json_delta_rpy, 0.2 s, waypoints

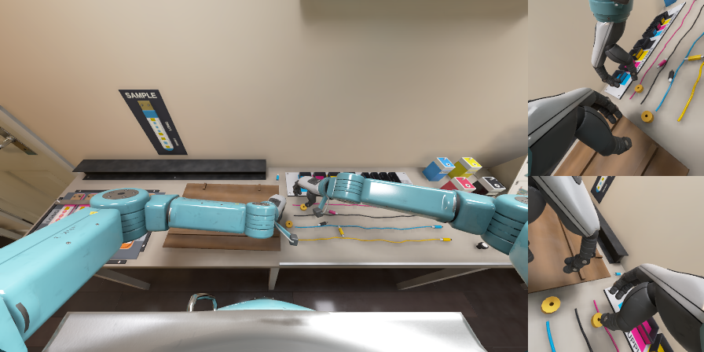R 465 -144 77, 5 3 -100, 86 50 6, 38, tips 15 20 124, 24 74 126, 7 73 125. L 390 -44 77, 4 -1 -100, -94 34 -4, 38, tips 15 -21 124, 24 -73 125, 6 -74 125. Base. Head 0 50. Camera 111 -3 629, 64 0 -77, 0 -100 0

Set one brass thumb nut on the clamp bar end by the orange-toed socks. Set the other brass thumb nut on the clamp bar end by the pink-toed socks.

{"right": {"position": {"x": 0.1, "y": 1.7, "z": 0.3}, "rotation": {"roll": -0.1, "pitch": 0.0, "yaw": 0.0}, "thumb": {"thumb_x": 0.1, "thumb_y": -0.2, "thumb_z": 0.0}, "index": {"index_x": -0.2, "index_y": -0.4, "index_z": 0.0}, "middle": {"middle_x": 0.0, "middle_y": 0.1, "middle_z": 0.0}}, "left": {"position": {"x": 0.1, "y": 1.9, "z": 0.1}, "rotation": {"roll": -0.1, "pitch": 0.0, "yaw": 0.0}, "thumb": {"thumb_x": 0.1, "thumb_y": 0.0, "thumb_z": 0.1}, "index": {"index_x": 0.0, "index_y": 0.5, "index_z": 0.0}, "middle": {"middle_x": 0.0, "middle_y": -0.2, "middle_z": 0.1}}, "base": {"forward": 0.0, "left": -24.4, "turn_left": 0.0}, "head": {"pan": -0.1, "tilt": -0.1}}
